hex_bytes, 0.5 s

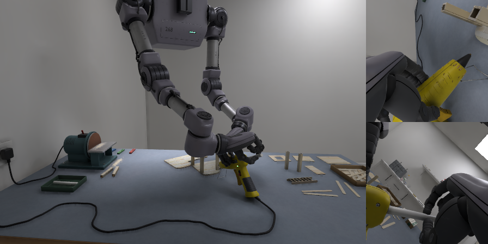R 251 247 666, 73 68 -1, 66 -70 29, 0, tips 15 37 107, 21 54 109, 5 45 64, -12 42 57, -28 40 52. L 187 309 779, 13 80 -59, 95 7 30, 30, tips 15 -24 124, 22 -68 126, 5 -68 125, -13 -68 122, -32 -64 109. Base. Camera 400, 0 19 98, 100 0 0

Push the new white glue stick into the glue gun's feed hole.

92279B80C800800800FFF8008008008008008008008007EF80180F7ED8028037F0800800800800800800D9680080080080080080080080080080080B7F4800800800800800800
